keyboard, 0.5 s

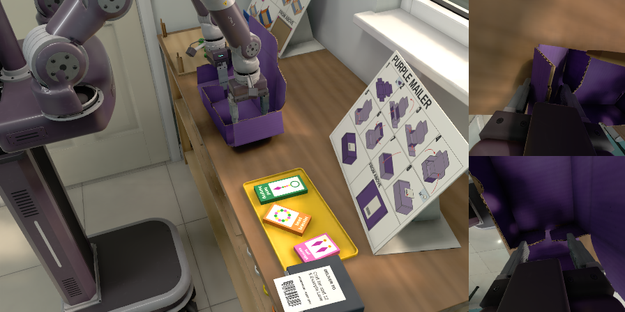R -4 712 1003, 1 100 1, 95 -1 32, 79. L -95 749 1259, 7 98 -17, 34 -18 -92, 61. Base. Camera 793, -4 65 76, 100 7 0

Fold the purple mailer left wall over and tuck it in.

L> d22 r42 s22 k18 q4 l17 z32
